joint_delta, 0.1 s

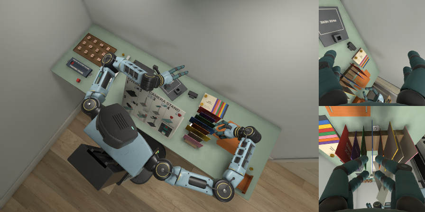R joints 93 75 -95 84 -54 89 3, 453 -349 930, -10 57 -82, -99 -11 5, 12, tips 19 -14 131, 19 14 131, -19 14 131, -19 -14 131. L joints 87 28 -63 121 -126 96 59, 488 11 1096, 72 -23 -66, 59 -29 75, 112, tips 19 76 125, 19 -76 125, -19 -75 125, -19 76 125. Torso joints 628. Base. Camera 96 -219 2009, 22 20 -95, 64 -77 -2

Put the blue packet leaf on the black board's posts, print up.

R503500496500501499500499t500500501i500500500m500500500r500500500 L555583353540515371572500t500500499i500500499m500500499r500500500 B500500500
